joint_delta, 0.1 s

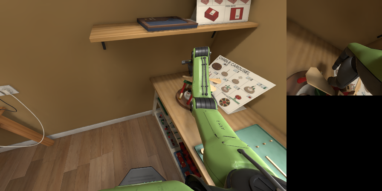R joints 58 22 64 -86 -6, 694 -413 231, -6 -25 -97, 97 -24 0, 12, tips 15 27 124, 15 65 126, 6 44 75, -10 40 66. Torso joints 668. Base. Camera 129 -8 642, 68 -6 -73, -9 -100 0

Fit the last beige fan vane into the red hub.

R511501488501496501t500500500i500501500m500501499r500500500 B500500500
